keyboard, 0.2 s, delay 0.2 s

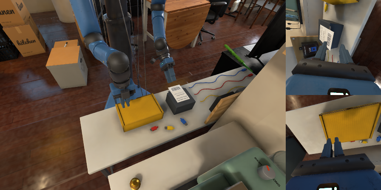R -72 536 386, 4 100 -8, 92 0 38, 12. L 180 591 601, 30 57 -76, -21 82 53, 42. Base. Camera 683, 1 77 63, 100 -2 0

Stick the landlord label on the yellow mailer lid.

L> d5 s15 x28
